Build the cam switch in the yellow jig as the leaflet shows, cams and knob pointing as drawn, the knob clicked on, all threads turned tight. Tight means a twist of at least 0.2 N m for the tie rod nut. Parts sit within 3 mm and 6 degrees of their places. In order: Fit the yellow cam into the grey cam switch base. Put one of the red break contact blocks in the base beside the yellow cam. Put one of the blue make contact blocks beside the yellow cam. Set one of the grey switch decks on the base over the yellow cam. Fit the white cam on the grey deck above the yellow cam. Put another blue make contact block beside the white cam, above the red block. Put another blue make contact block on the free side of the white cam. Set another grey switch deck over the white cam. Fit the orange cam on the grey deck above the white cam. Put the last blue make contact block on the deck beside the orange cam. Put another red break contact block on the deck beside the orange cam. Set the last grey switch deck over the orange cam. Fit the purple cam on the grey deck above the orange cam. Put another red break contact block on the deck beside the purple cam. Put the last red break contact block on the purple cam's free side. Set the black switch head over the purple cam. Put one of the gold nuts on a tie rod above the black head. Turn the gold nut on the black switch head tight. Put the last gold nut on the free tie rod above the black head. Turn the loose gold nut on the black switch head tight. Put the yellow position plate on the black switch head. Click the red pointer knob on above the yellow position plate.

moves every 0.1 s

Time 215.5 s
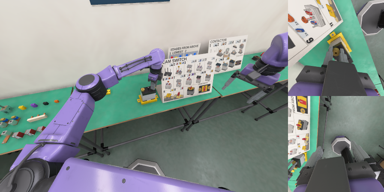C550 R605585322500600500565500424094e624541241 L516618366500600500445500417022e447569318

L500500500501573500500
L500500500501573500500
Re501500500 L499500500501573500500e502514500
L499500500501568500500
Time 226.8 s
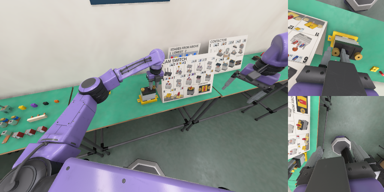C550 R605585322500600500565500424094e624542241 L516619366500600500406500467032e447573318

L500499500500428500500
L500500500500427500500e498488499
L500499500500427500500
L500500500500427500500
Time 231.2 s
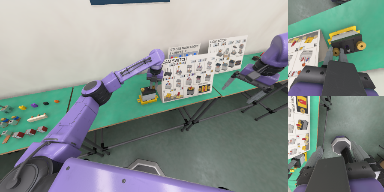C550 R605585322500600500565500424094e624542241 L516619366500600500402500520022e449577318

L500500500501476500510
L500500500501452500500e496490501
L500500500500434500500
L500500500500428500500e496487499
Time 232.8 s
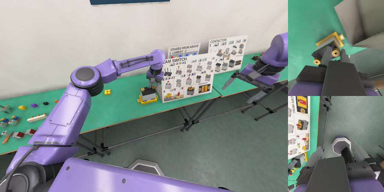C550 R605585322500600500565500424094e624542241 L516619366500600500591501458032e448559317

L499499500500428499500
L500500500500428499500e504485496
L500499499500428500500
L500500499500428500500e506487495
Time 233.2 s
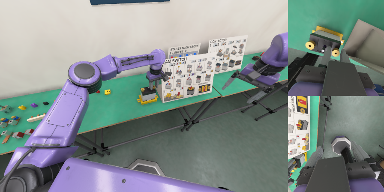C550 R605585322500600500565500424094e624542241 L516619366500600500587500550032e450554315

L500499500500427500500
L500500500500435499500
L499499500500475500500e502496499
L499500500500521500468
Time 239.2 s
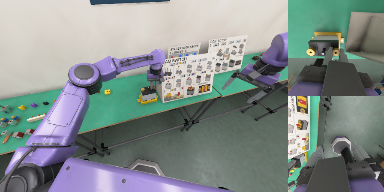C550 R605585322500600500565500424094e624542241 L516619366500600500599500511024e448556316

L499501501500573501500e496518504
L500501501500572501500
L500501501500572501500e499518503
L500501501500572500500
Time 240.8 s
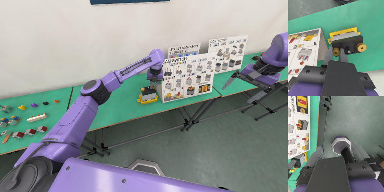C550 R605584322500600500565500424094e624542241 L516619366500600500401500516024e448576318

hold
hold
hold
L499500500500476500510e499499500
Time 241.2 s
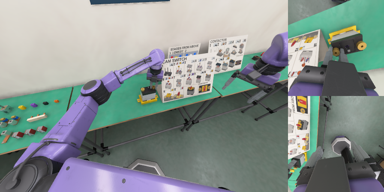C550 R605584322500600500565500424094e624542241 L516619366500600500402500520024e448576318

L499500500500451500509
L500500500500432500500
L500500500500427500500e497487500
L500500500500426500500
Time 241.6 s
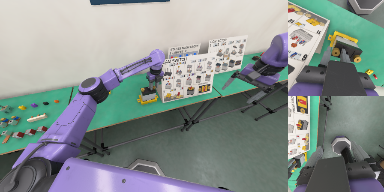C550 R605585322500600500565500424094e624542241 L516619366500600500416500446034e447573318

L499500500500426500500e499487500
L500499500500426499500
L500499500500426499500e499487500
L500499500500426500500
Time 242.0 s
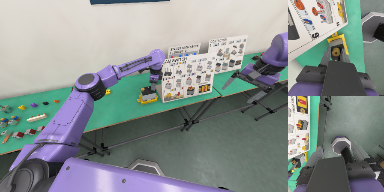C550 R605584322500600500565500424094e624542241 L516619366500600501477501403033e447568318

L500500499500426500500e502486499
L500500500500425500500
L500500500500433499500e499487498
L500499500500473499500
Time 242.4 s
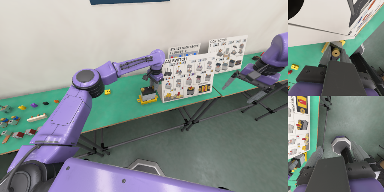C550 R605585322500600500565500424094e624542241 L516619366500600501565501424033e447563317

L499499500500519500468e499506501
L499500499500553500500
L499501500500566501500e499517502
L499501500500570501500
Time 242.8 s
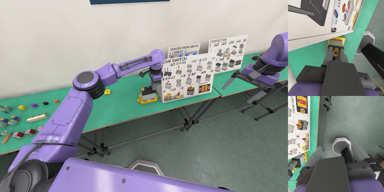C550 R605585322500600500565500424094e624542241 L516619366500600501515501401024e446566318

L499501500500567501500
L499501500500547500500
L499500501500525500500
hold
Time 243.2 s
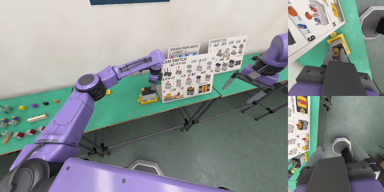C550 R605585322500600500565500424094e624542241 L516619366500600500464500407024e446569318

hold
hold
hold
L500501500500518500500e500507500
L500501500500536501500
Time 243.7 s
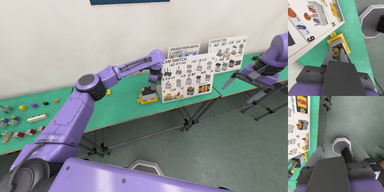C550 R605585322500600500565500424094e624542241 L516619366500600500462500407024e447569318

L500501500500550501500e501513499
L499501501500551500500
L499501501500537500500
L500501501500520500500
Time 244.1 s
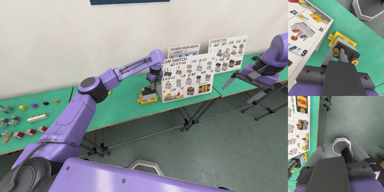C550 R605585322500600500565500424094e624542241 L516619366500600500420500440024e447573318

hold
hold
hold
L500501501500518500500
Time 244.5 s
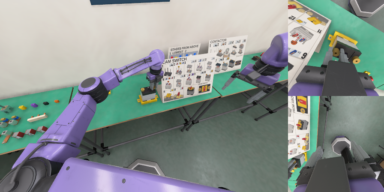C550 R605585322500600500565500424094e624542241 L516619366500600500414500449024e447573318

L500501501500536500500e501509499
L500501501500550500500
L500501501501552500500
L500501501501538500500e502509500
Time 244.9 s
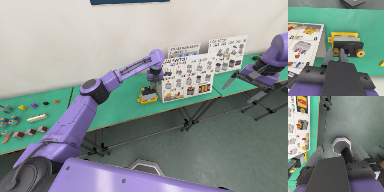C550 R605585322500600500565500424094e624542241 L516619366500600500400500495024e448575318

hold
hold
L500501500500502500500
hold
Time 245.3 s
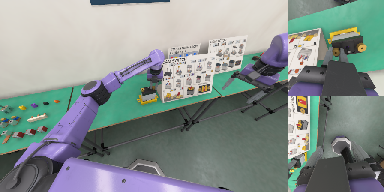C550 R605585322500600500565500424094e624542241 L516619366500600500401500512023e448577318

hold
L500501500500479500510
L500501500500458500509e499492501
L500500500500441500500
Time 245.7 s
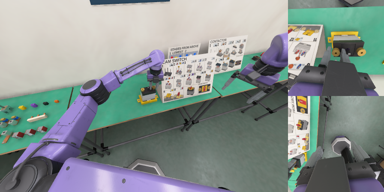C550 R605585322500600500565500424094e624542241 L516619366500600500401500484032e448576318

L500499500500437500500e498489500
L499498500500436500500
L499500500500436500500
L500499500500435499500e498489500
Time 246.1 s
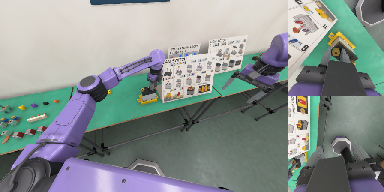C550 R605585322500600500565500424094e624542241 L516619366500600501440500420032e447571318

L500500500500435499500
L500500499500435499500
L500500500500443500500e501488499
L500499500499479500500
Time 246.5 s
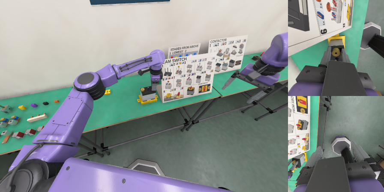C550 R605585322500600500565500424094e624542241 L516619366500600501501501400032e447567318

L500499500499521500468
L500500500500552500500e500511501
L500501500500561500500
L499501501500545500500
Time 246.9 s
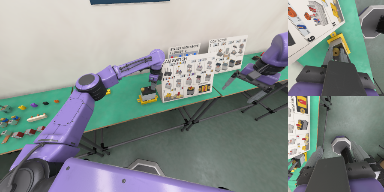C550 R605584322500600500565500424094e624542241 L516619366500600500456500410022e447569318

L499501500500524500500
hold
hold
hold
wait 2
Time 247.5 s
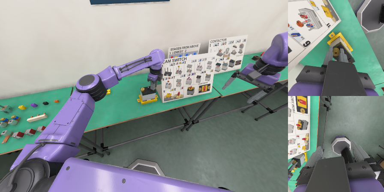C550 R605584322500600500565500424094e624542241 L516619366500600500446500416022e447570318

L500501501500520500500e501508500
L500501501500536500500
L500501501500535500500
L500501501501521500500
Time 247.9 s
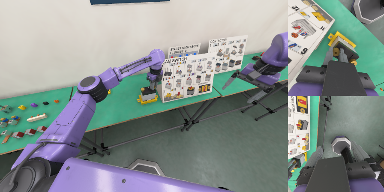C550 R605584322500600500565500424094e624542241 L516619366500600500423500436022e447572318

hold
hold
L500501501500503500500
hold
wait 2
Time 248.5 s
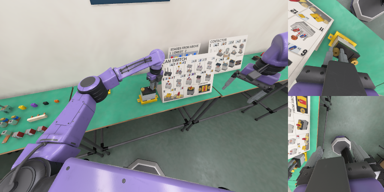C550 R605584322500600500565500424094e624542241 L516619366500600500421500439022e447572318

L500501501500502500510
hold
hold
hold
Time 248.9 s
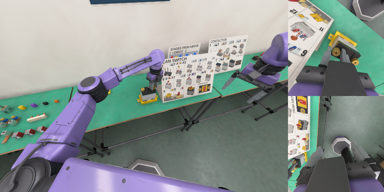C550 R605584322500600500565500424094e624542241 L516619366500600500420500440032e447572318

L499493499
L499483499
L494472499500501500500e496487500
L486465499500502500500e488486500
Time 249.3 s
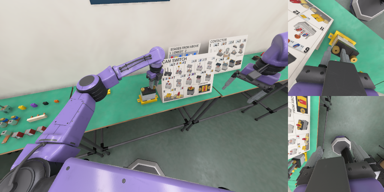C550 R605584322500600500565500424094e624542241 L515615366500600500420500440032e447570318

L470471497500503500525e471490501
L451486495500505500500e452498501
L437504495500507500500e437508497
Re500500500 L429518495500508500500e433516493
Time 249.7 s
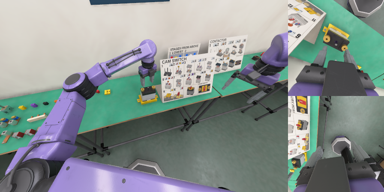C550 R605585322500600500565500424094e624542241 L501608365500600501417501445057e433568318

L427526497499509500500e435521488
L428529500499509501500e441523483
L428530504499510501500e448523481
L428530509500510501500e452520478
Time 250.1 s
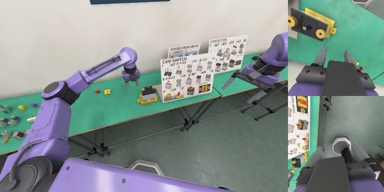C550 R605584322500600500565500424094e624542241 L480616365500600501412501453057e412576313

L428530513500509500500e460519479
L429528517500509500500e467517480
L430527520500509501500e474515482
L431526523500509501500e480512485
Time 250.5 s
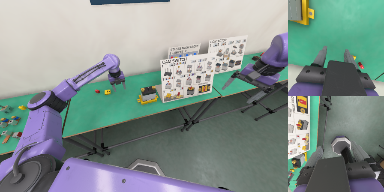C550 R605585322500600500565500424094e624542241 L456626369501600500407501463057e399582306

L434525523500509500500e485511488
L439523522500509500500e489509490
L449519518500507500500e494508494
L461514514500505501500
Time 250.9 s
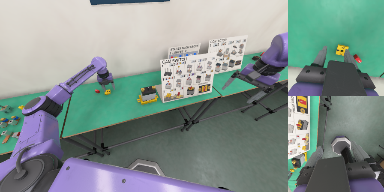C550 R605585322500600500565500424094e624542241 L434634377501600500404501473057e395586303

L476508509
L489504504501502501500
hold
hold
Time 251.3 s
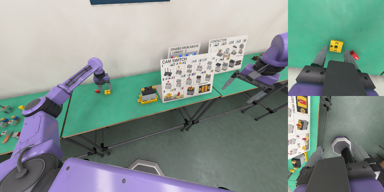C550 R605585322500600500565500424094e624542241 L425637380500600500403500477057e395586302

hold
hold
hold
hold
L500508500
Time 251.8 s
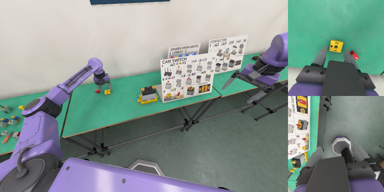C550 R605585322500600500565500424094e624542241 L425637380500600500403500477057e394586302

L500517499
L500522498500499500500
L500520498
hold
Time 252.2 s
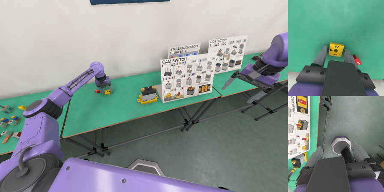C550 R605585322500600500565500424094e624542241 L425643380500600500403500476057e394588301

L500506499
hold
hold
hold
L500500500500500500460
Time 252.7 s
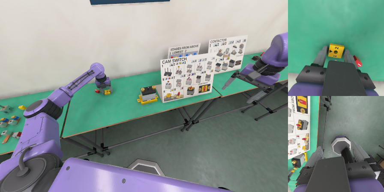C550 R605585322500600500565500424094e624542241 L425645380500600500403500476057e394588301

L500499500500500500460
L500499500500500500460
L500499500500500500490
L500500500500500500490
L500500500500500500490
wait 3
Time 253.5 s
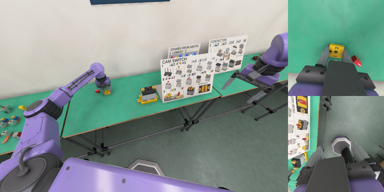C550 R605585322500600500565500424094e624542241 L425645380500600500403500476043e394588301

hold
L500488500
L502477499
L511466495500496500500e498489501
L523463490500491500500e499489501
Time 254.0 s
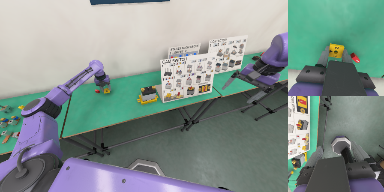C550 R605585322500600500565500424094e624542241 L426639379500600501403500475043e394586301

L541464482500480500500e502488504
L556468476500470500500e506487507
L567473471499462500500
L572475471499457500500
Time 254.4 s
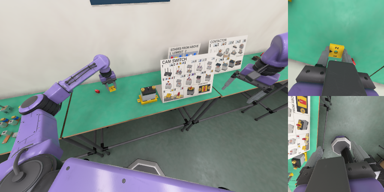C550 R605585322500600500565500424094e624542241 L443628372499600501415500447043e395582303

L574476473499455499500e523479518
L575476476500453500500e531479521
Re500501500 L575475482500453500500e539476523
L576474487500453500500e549473524
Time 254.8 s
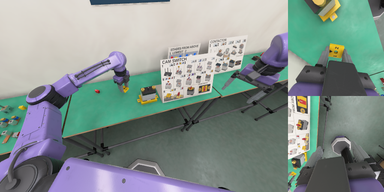C550 R605585322500600500565500424094e624542241 L465620365499600501448500414043e405574310

L577474494500454500500e557471522
L576474499500455500500e563470518
L571480503500459499500e563474513
L561488504500465499500e556482507
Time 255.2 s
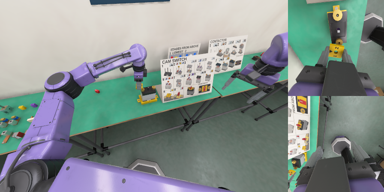C550 R605585322500600500565500424094e624542241 L494611363498600499506500400043e425564317

L543500503501476499500e540493504
L525509502501487499500
L510510501
hold
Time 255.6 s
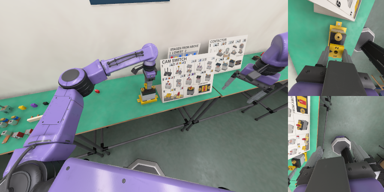C550 R605585322500600500565500424094e624542241 L506612363499600500527500404043e436563318

L500502501500499500500
hold
L500500500
hold
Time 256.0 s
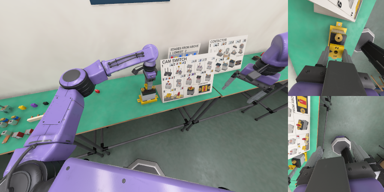C550 R605585322500600500565500424094e624542241 L506612364499600500528500404043e437563318

hold
hold
hold
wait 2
L500502499
